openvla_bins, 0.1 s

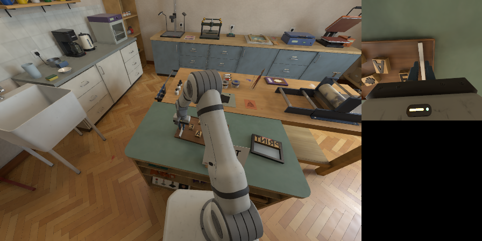R 7 56 932, 0 69 73, -96 -20 19, 16. Base. Camera 769, 0 -69 -73

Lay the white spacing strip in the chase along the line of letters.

128 131 131 128 128 128 37 128 128 128
